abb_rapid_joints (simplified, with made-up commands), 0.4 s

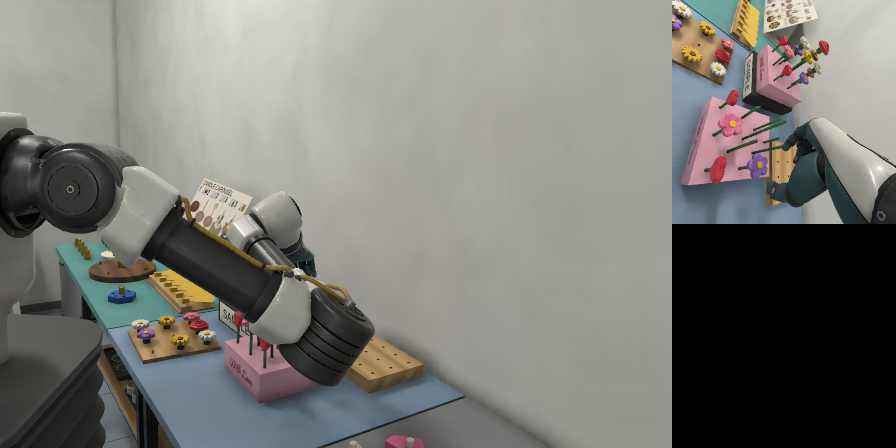R joints -5 58 128 31 -77 24, 423 -409 189, 1 -26 -97, 100 5 0, 32, tips 14 14 125, 15 79 125, 7 43 71, -10 41 61, -22 40 55. Torso joints 362. Base. Camera -632 -452 587, 98 -3 -22, -2 -100 5
MoveAbsJ [-4.5,58.1,127.8,30.8,-77.0,24.5], v10, fine, tool0;
g_MoveTo 32.2;
Set_thumb [14.5,14.2,124.5];
Set_index [14.8,79.4,125.5];
Set_middle [6.6,43.4,71.2];
Set_ring [-10.0,41.0,61.4];
Set_little [-22.0,40.4,55.4];
Set_torso [361.8];
Set_base [0.0,0.0,0.0];

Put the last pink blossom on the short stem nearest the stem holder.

MoveAbsJ [12.8,42.2,126.0,28.3,-94.6,18.4], v200, fine, tool0;
g_MoveTo 33.2;
Set_thumb [14.6,13.4,124.5];
Set_index [14.8,79.8,125.5];
Set_middle [6.6,43.7,74.0];
Set_ring [-10.0,41.1,64.2];
Set_little [-22.0,40.5,57.4];
